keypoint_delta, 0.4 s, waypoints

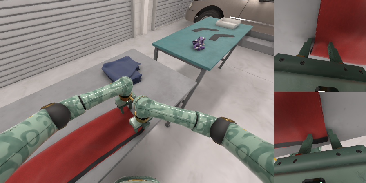R 15 573 240, -5 100 -1, 81 5 59, 46. L -68 573 354, -4 100 -3, -82 -5 -57, 46. Base. Head 0 49. Camera 1387, 0 75 66, 100 0 0

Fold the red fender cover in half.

R499504500 L500504499496501498504501503 B500500500 E499500
